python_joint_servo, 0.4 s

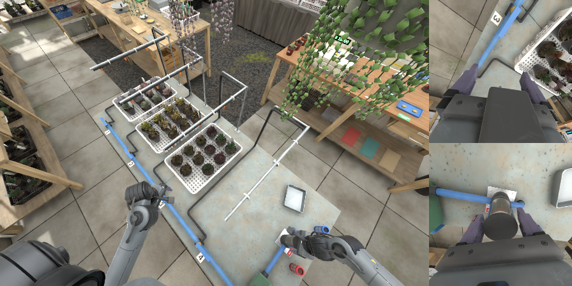R joints 43 61 -91 97 -48 -25 -152, 323 -357 126, 0 0 -100, 100 -3 0, 70. L joints -34 -5 5 134 37 -96 49, 234 289 250, 9 -8 -99, 99 5 9, 94. Torso joints 687. Base. Camera 220 26 1003, 45 19 -87, 40 -92 0
right.servo_j([0.758, 1.064, -1.594, 1.688, -0.836, -0.440, -2.656])
right.gripper.move(0.070)
left.servo_j([-0.591, -0.094, 0.085, 2.332, 0.639, -1.677, 0.861])
left.gripper.move(0.094)
torso.move(0.687)
base.move(0.000, 0.000, 0.000)

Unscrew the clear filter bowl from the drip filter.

right.servo_j([0.647, 1.064, -1.444, 1.683, -0.877, -0.472, -1.840])
